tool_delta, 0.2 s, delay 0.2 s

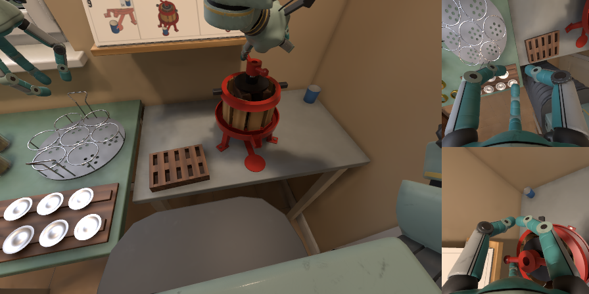R 161 185 496, 62 49 61, -20 86 -48, 70, tips 0 -8 147, 8 4 147, -100 51 127. L -341 194 325, 14 99 9, 86 -16 49, 37, tips 0 27 146, 22 -13 146, -23 -13 146. Base. Head -11 51. Camera 523, 0 78 63, 100 0 0

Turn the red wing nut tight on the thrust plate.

R552496529500500500501t500500500i500500500m500509495 L499501500t500500501i500500500m500500500 B500500500
